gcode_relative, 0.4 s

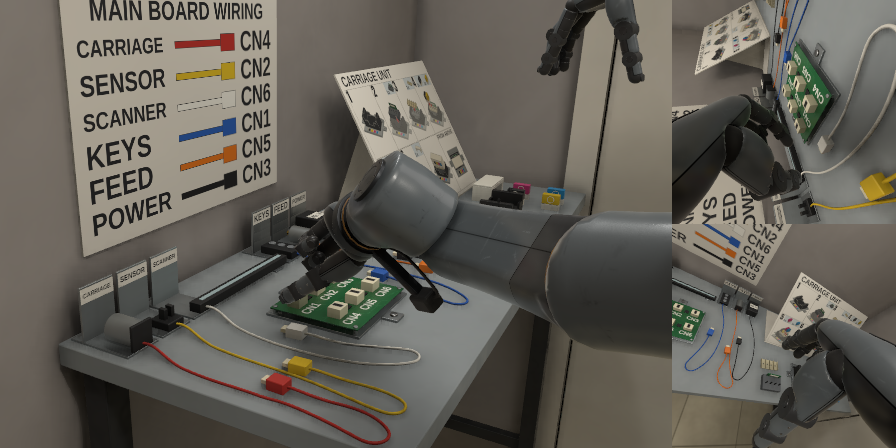R 505 12 310, 0 0 -100, 100 0 0, 96, tips 17 -13 122, 29 106 124, 6 107 125, -18 107 121. L 611 392 74, 63 39 -68, -54 84 -2, 17, tips 17 -23 124, 26 -70 125, 6 -44 75, -13 -40 67. Base. Camera 49 827 378, 72 -62 -31, -65 -76 3

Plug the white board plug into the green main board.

T2 G91 G1 X3.0 Y0.5 Z-34.6 A0.0 B0.0 C0.8 S17.3
